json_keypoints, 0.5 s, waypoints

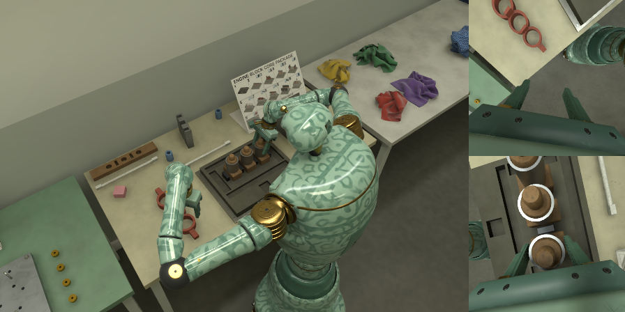R 427 -198 930, 10 33 -94, 96 -28 0, 66. L 348 328 1106, 1 0 -100, -93 -36 -1, 66. Base. Camera -267 737 2221, 44 -48 -76, -77 -64 -4
{"right": {"points": [415.1, -237.7, 1043.1, 385.6, -186.0, 930.4, 467.9, -210.1, 930.4]}, "left": {"points": [347.6, 328.1, 1226.0, 308.4, 312.7, 1105.7, 388.4, 343.9, 1106.4]}, "base": [0.0, 0.0, 0.000]}

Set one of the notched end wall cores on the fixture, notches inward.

{"right": {"points": [414.8, -245.6, 1095.1, 381.4, -193.1, 982.4, 470.6, -221.7, 981.5]}, "left": {"points": [347.6, 327.9, 1226.3, 308.5, 312.5, 1106.0, 388.5, 343.6, 1106.6]}, "base": [-0.1, -0.1, 0.000]}
